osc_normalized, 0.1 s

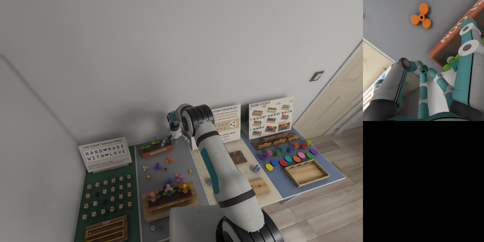R 679 196 103, 1 0 -100, 100 9 1, 16, tips 0 -15 146, 102 -33 137, 10 14 147, -9 13 147, -102 -33 138. Base. Camera 24 184 1009, 69 -4 -73, -5 -100 0

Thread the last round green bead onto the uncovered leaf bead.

[0.004, 0.108, 0.106, -0.001, -0.001, 0.032, 0.99, 0.000, 0.000, 0.000, -0.012, -0.001, 0.006, 0.001, -0.005, -0.006, 0.005, -0.003, -0.006, 0.000, 0.000, 0.000, 0.000, 0.000, 0.000]
